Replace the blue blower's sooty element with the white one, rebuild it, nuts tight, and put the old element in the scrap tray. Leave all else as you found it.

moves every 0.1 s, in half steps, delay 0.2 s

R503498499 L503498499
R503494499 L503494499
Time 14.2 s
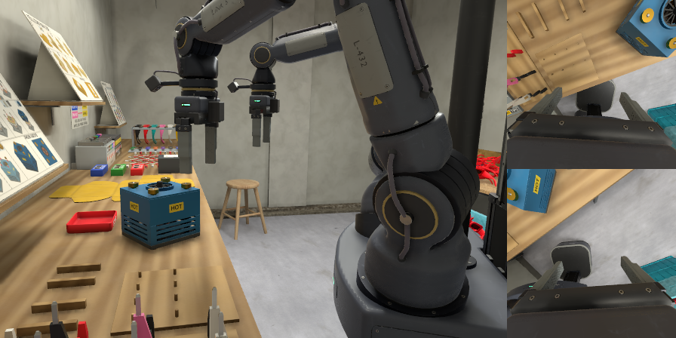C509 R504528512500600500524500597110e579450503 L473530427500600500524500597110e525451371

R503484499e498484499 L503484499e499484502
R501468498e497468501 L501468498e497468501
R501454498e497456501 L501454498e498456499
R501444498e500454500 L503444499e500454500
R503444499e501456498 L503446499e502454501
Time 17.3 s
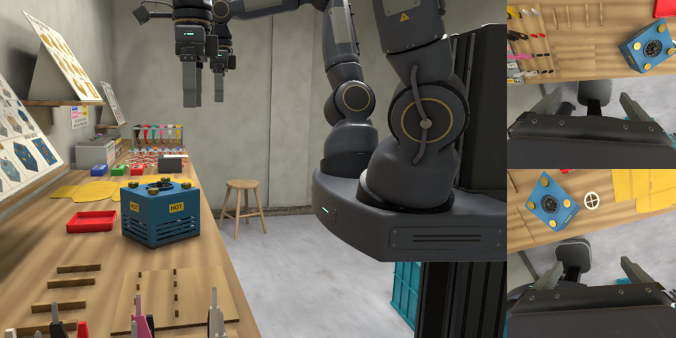C509 R471499515500600500490500599110e545421532 L471502425500600500490500599110e538423390

B517449573
B516453567
B514459559
B511465550
B508473537
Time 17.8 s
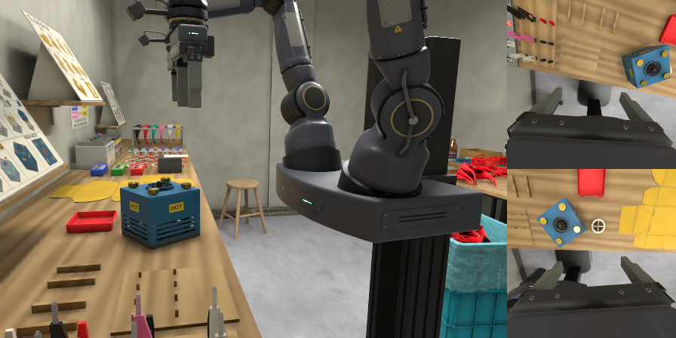C509 R445499510500600500463500593110e512421546 L469502423500600500463500593110e543422407

B505481527
B503490514
hold
hold
hold
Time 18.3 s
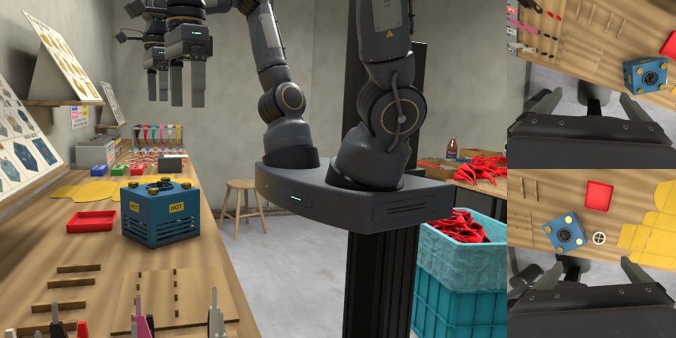C509 R434499505500600500452500588110e496421549 L469502422500600500452500588110e545422415

hold
R509514493500514500460 L517498487
R517530483500528500460 L536498471
R526538475500536500460 L561498450
R527540473500538500500 L576498436
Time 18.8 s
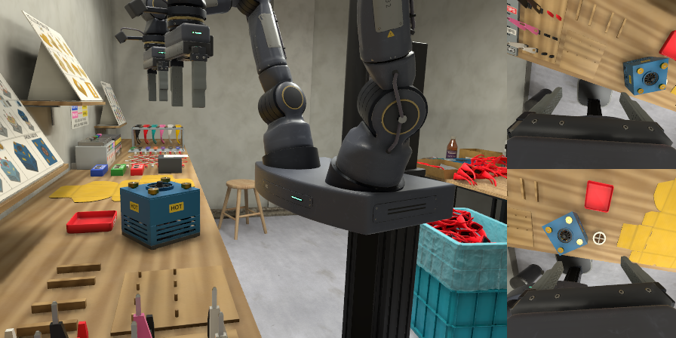C509 R434500505500600500455500589110e496421549 L470502421500600500452500588110e545422414

R524540475500538500460 L585498431
R522540474500538500460 L585498429
R524542475499540502460 L586498427
R524542475499540502472 L588498428
R523542477500540500500 L587498430
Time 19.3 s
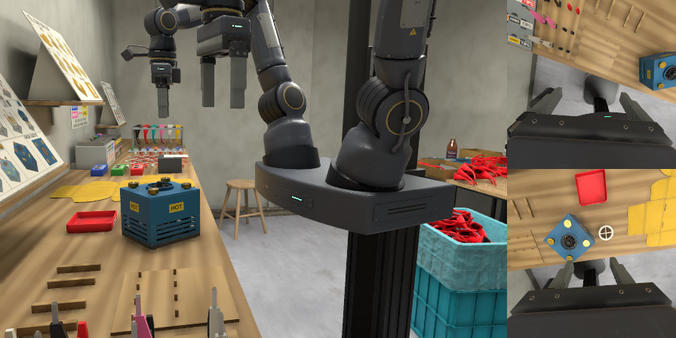C509 R440511498501600500487500599061e493421546 L488501405500600500452500588110e563420412

R523542477500540500500 L586498427
R523542477498540499500 L586498427
R524542475498538499500 L585498429
R524542475500538500500 L585498431
R523540477499538502500 L585498431
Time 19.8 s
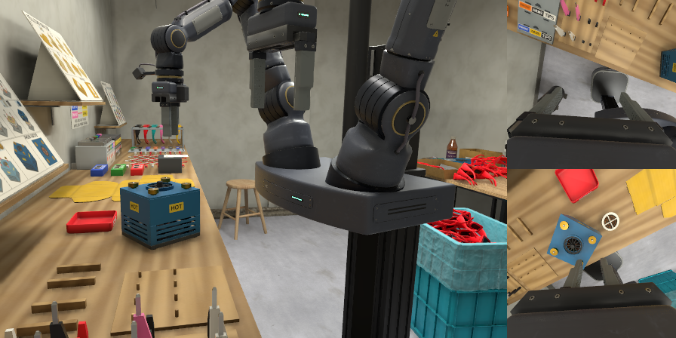C509 R446522492500600500522500597033e489422542 L510501386500600500452499588110e580421414

R523542477499540502500 L588498428
R523540477500540500500 L585496431
R523542477500540500500 L576498438
R522542476498538499500 L561498448
R523542477498538499500 L545498465
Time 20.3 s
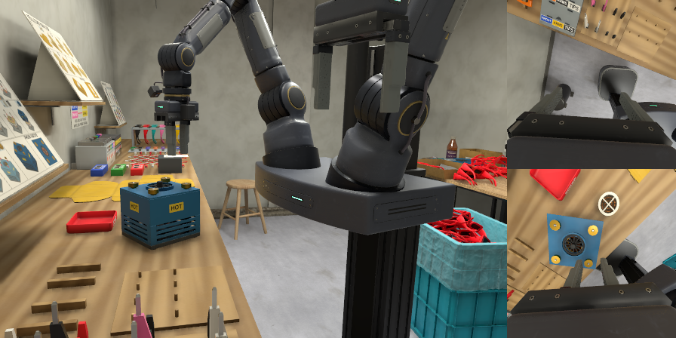C509 R452533485500600500554500584033e484423534 L532501368500600500452499588110e587421419

R523538478500536500500 L526498480
R519530483499530502500 L514498490
R512518490499520502500 L505498498
R506510496
R502502501500504500500
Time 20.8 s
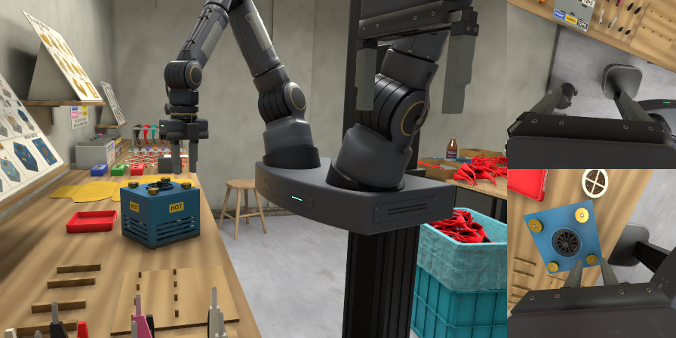C509 R457543479500600500578500563033e480425523 L542501359500600500452500588110e587421419

hold
hold
R502500501
hold
hold
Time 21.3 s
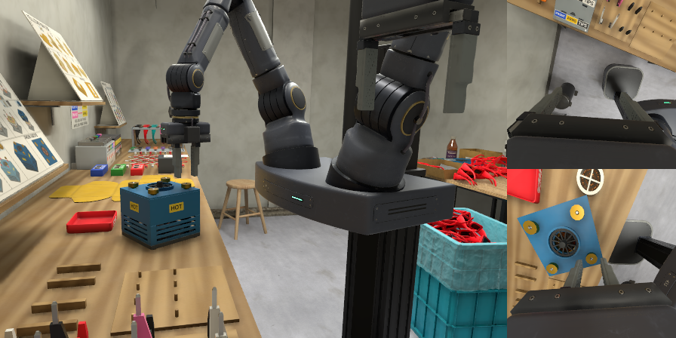C509 R457545478500600500581500559033e480425522 L542501359500600500452500588110e587421419

hold
R501498503 L503498503
R502498505
L503498503
R501498503
hold
L501498503
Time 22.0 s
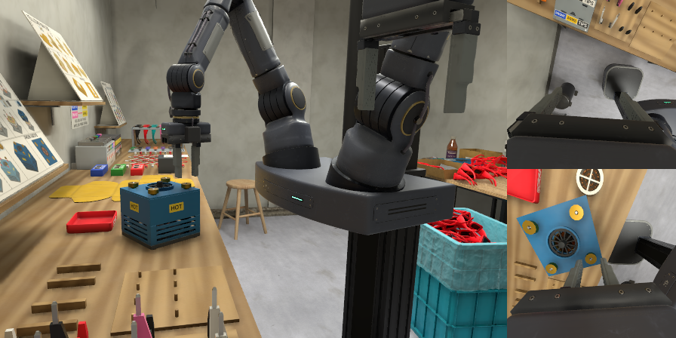C509 R458545479500600500581500559033e480425522 L542501359500600500452500588110e588421419

R501506503
R501518503
R499526504
R499526502 L501498503
R501520503498498499500
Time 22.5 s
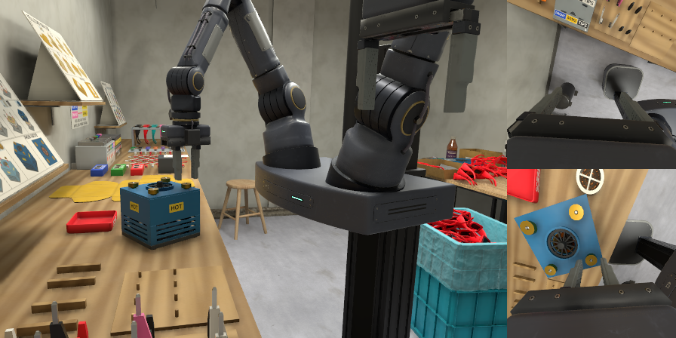C509 R458547479500600500581500559033e479425521 L542501359500600500452500588110e588421419

R501514503
R501508503
hold
hold
R501498503500500500477
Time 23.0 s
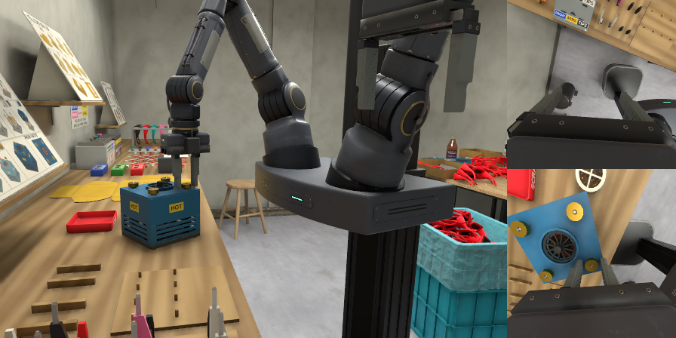C509 R457551479500600500580500559033e477427518 L542501359500600500452500588110e588421420

hold
hold
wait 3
R502500501500494500500
R502500501500458500500
R502500501500416500500
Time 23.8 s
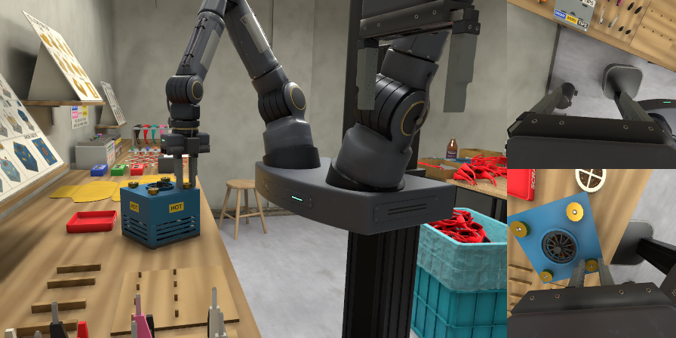C509 R457551479500600500580500559024e477427518 L542501359500600500452500588110e588421420

R502500501500392500500
R502500501500388500500
R503500503500388500500e475514529
R503500503500390500500
R503500503500390500500
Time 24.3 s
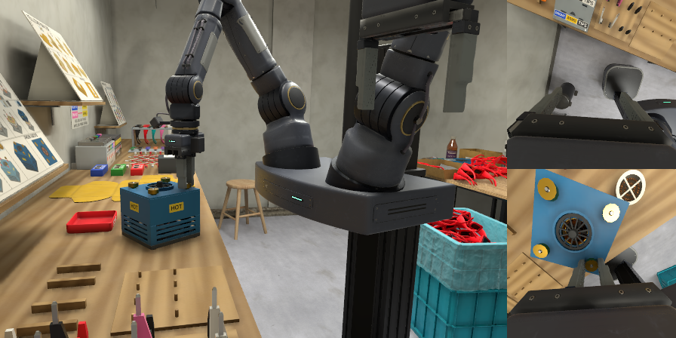C509 R457551479500600500525500597024e473429521 L542501359500600500452500588110e588421420

R503500503500390500500
R503500503500388500500
R503500503500388500500
R503500503500388500500
R502500505500388500500
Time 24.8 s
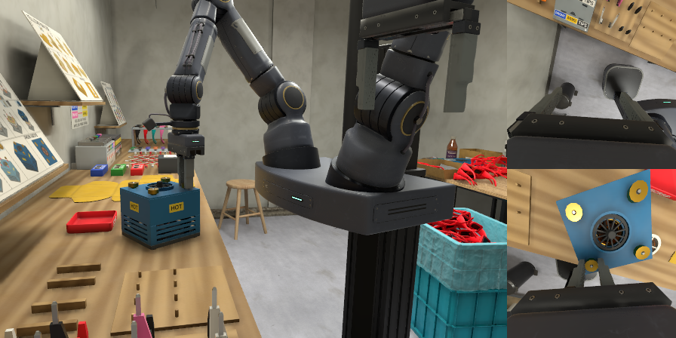C509 R457551478500600500434500575024e468432527 L542501359500600500452500588110e588421420

R502500505500390500500e478520524
R501500504500388500500
R501500504500390500500
R501500504500392500500
R501500504500388500500
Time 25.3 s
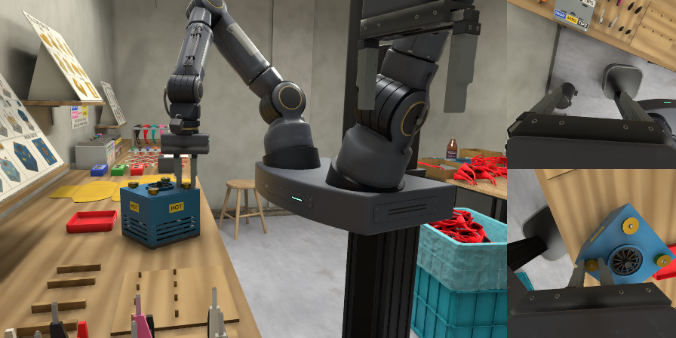C509 R457551478500600500401500486024e463437533 L542501359500600500452500588110e588421420

R501500504499390502500
R501500504499388502500
R499500504499396502510e480522520
R499500504500432500508
hold
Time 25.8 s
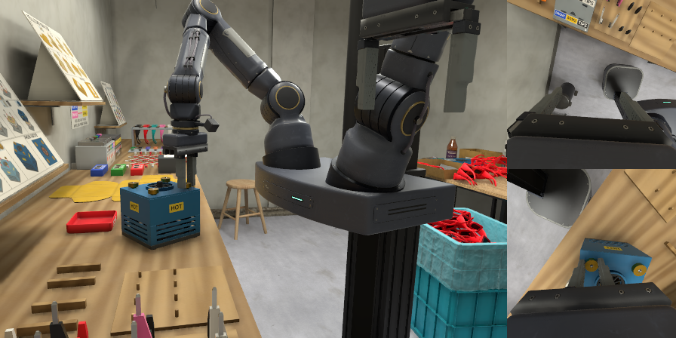C509 R458551478500600500456500410024e459441538 L542501359500600500452500588110e588421420

hold
R502500501499508502500
R502500501499544502500
R502498501500584500500
R502498501500606500500
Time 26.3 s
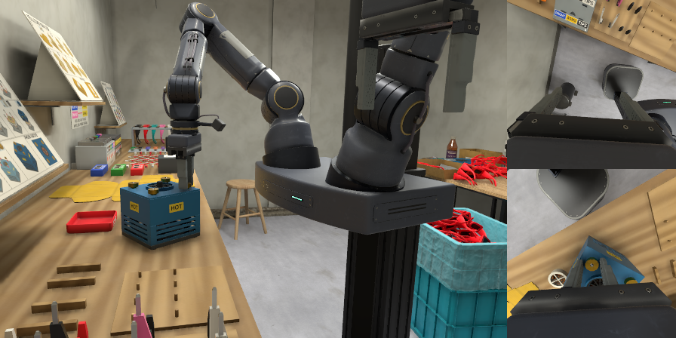C509 R457551479500600500483500401032e457443539 L542501359500600500452500588110e588421420

R502500501500608500500
R501500503500610500500
R501498503498610499500
R501498503498610499500e516486486
R501498503500612500500
